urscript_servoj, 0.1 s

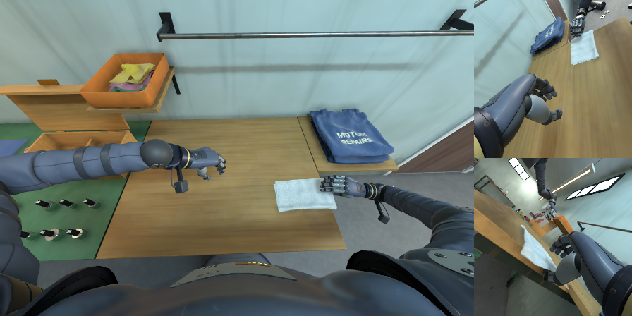R joints 31 58 -80 39 4 99 29, 384 -402 815, 29 72 -63, 0 65 76, 47, tips 15 17 124, 21 77 125, 4 80 125, -13 77 121, -27 81 109. L joints 73 53 -94 128 57 -42 21, 408 64 962, 5 -9 -99, -45 89 -10, 31, tips 15 -24 125, 21 -69 126, 4 -70 125, -13 -70 122, -28 -73 110. Torso joints 754. Base. Head -3 54. Camera 123 -4 1455, 58 -3 -81, -5 -100 0
servoj([0.5325, 1.0149, -1.4007, 0.6891, 0.0685, 1.7201, 0.4993]) # right
rq_move(131) # right
set_thumb([0.015, 0.017, 0.124]) # right
set_index([0.021, 0.077, 0.125]) # right
set_middle([0.004, 0.080, 0.125]) # right
set_ring([-0.013, 0.077, 0.121]) # right
set_little([-0.027, 0.081, 0.109]) # right
servoj([1.2806, 0.9187, -1.6427, 2.2318, 0.9975, -0.7256, 0.3646]) # left
rq_move(173) # left
set_thumb([0.015, -0.024, 0.125]) # left
set_index([0.021, -0.069, 0.126]) # left
set_middle([0.004, -0.070, 0.125]) # left
set_ring([-0.013, -0.070, 0.122]) # left
set_little([-0.028, -0.073, 0.110]) # left
set_torso([0.754])
set_base([0.000, 0.000, 0.0000])
set_head([-0.0493, 0.9512])

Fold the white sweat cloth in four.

servoj([0.5616, 1.0294, -1.4151, 0.7058, 0.0384, 1.7149, 0.5412]) # right
rq_move(151) # right
set_thumb([0.015, 0.021, 0.124]) # right
set_index([0.021, 0.073, 0.125]) # right
set_middle([0.004, 0.075, 0.125]) # right
set_ring([-0.013, 0.073, 0.122]) # right
set_little([-0.027, 0.077, 0.109]) # right
rq_move(174) # left
set_thumb([0.015, -0.023, 0.125]) # left
set_little([-0.028, -0.072, 0.110]) # left
set_base([0.000, 0.000, 0.0001])
set_head([-0.0479, 0.9507])
